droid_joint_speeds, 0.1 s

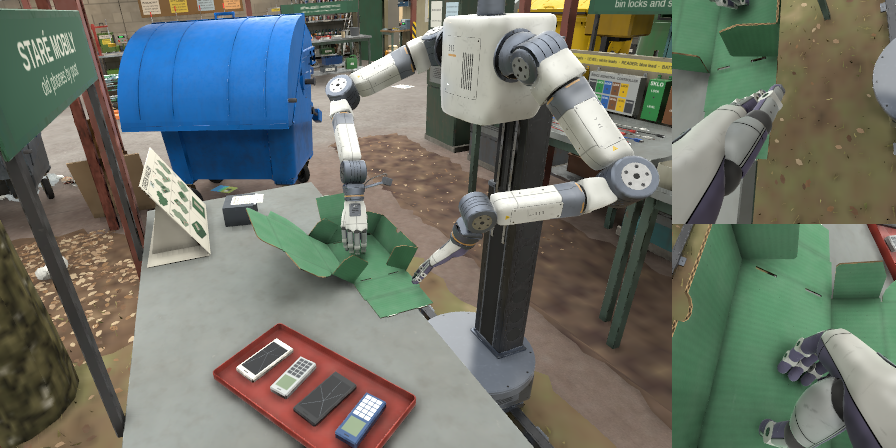R joints 68 21 -116 88 59 -33 16, 441 -14 825, -8 -21 -97, 36 91 -22, 52, tips 15 14 125, 21 80 125, 4 80 125, -13 81 122, -28 83 109. L joints -20 44 -4 113 52 -69 -42, 322 323 849, -15 24 -96, -52 81 28, 29, tips 55 -104 74, 27 -144 97, 4 -153 102, -17 -142 101, -39 -120 88. Torso joints 850. Base. Camera 865 1117 1499, -26 -85 -45, -94 32 -6

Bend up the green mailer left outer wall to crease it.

[0.00, 0.01, 0.00, 0.02, -0.03, -0.01, 0.03, 0.44, 0.000, 0.000, 0.000, 0.000, 0.000, 0.000, 0.000, 0.000, 0.000, 0.000, 0.000, 0.000, 0.000, 0.000, 0.000, -0.65, -0.21, 0.48, 0.30, -0.29, 0.17, 0.45, 0.69, 0.000, 0.000, 0.000, 0.000, 0.000, 0.000, 0.000, 0.000, 0.000, 0.000, 0.000, 0.000, 0.000, 0.000, 0.000, 0.001, 0.000, 0.000, 0.00]
